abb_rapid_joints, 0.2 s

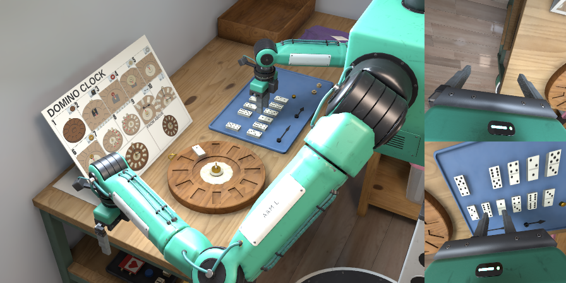R joints 19 37 -33 99 41 -94 33, 517 -303 76, 0 0 -100, -4 -100 0, 31. L joints 26 42 -28 89 48 -95 20, 574 401 122, 0 0 -100, 0 -100 0, 110. Torso joints 776. Base. Camera -80 1058 1155, 39 -66 -64, -87 -49 -2
T_ROB_R: MoveAbsJ [18.6,37.2,-32.5,98.7,41.1,-93.9,33.4], vmax, fine, tool0;
T_ROB_R: g_MoveTo 30.9;
T_ROB_L: MoveAbsJ [25.9,42.1,-27.8,89.0,47.8,-95.2,19.6], vmax, fine, tool0;
T_ROB_L: g_MoveTo 110.0;
Set_torso [776.0];
Set_base [0.0,0.0,0.0];

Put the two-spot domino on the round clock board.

T_ROB_R: MoveAbsJ [16.9,38.6,-32.6,96.9,41.4,-90.5,29.8], vmax, fine, tool0;
T_ROB_L: MoveAbsJ [25.9,42.1,-27.9,88.9,47.8,-95.2,19.6], vmax, fine, tool0;
Set_base [0.0,0.2,0.0];
